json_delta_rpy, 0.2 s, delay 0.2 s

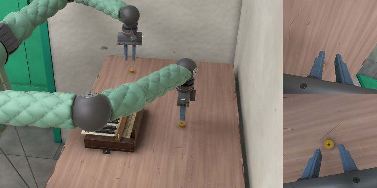R 877 118 59, 0 0 -100, 0 100 0, 37. L 611 431 141, 0 0 -100, -99 -12 0, 22. Base. Camera 892 -1284 1024, -11 84 -53, 99 13 1

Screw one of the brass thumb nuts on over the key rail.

{"left": {"position": {"x": -3.7, "y": 33.5, "z": 0.9}, "rotation": {"roll": 0.1, "pitch": 0.0, "yaw": 0.8}}}
